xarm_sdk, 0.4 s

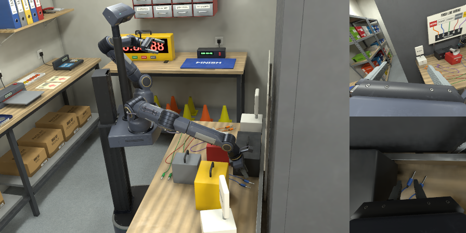R 632 -525 861, 41 7 -91, -10 -99 -12, 32. L 190 384 1317, 93 -31 -20, -36 -87 -34, 110. Base. Camera 344 -2006 1957, -3 89 -45, 100 0 -8
right.set_servo_cartesian([631.8, -524.9, 860.6, -172.5, -23.7, -8.9])
right.set_gripper_position(246)
left.set_servo_cartesian([189.9, 383.8, 1317.4, -121.3, -66.8, -79.0])
left.set_gripper_position(850)
base.move(0.0, 0.0, 0.0)

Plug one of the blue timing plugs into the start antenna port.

right.set_servo_cartesian([632.5, -525.3, 820.4, -172.4, -23.6, -8.9])
left.set_servo_cartesian([189.8, 383.7, 1317.4, -121.2, -66.8, -79.1])
base.move(0.0, 0.1, 0.0)
